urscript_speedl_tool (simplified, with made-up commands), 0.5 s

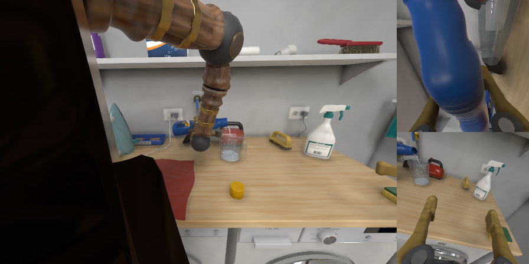R 461 184 242, -2 24 97, 100 0 2, 100. L -5 204 636, -4 3 100, 15 99 -2, 63. Camera 373, -1 35 94, 100 1 0

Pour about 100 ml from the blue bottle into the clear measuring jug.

right: speedl(in_tool([0.000, 0.000, 0.000, 0.00, 0.00, 0.00]), a=5)
right: rq_move(0)
left: speedl(in_tool([0.000, 0.000, 0.000, 0.00, 0.00, 0.00]), a=5)
left: rq_move(119)
